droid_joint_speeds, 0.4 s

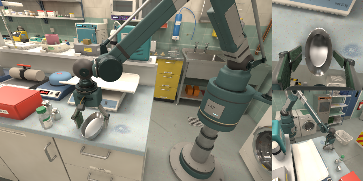R joints 14 49 131 0 90 113, 961 -227 929, 0 -1 -100, -80 60 0, 126. Torso joints 253. Camera 1067 300 1420, -50 -71 -49, -83 56 4

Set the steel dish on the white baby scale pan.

[0.00, 0.00, 0.00, 0.00, 0.00, 0.00, 0.49, 0.000]
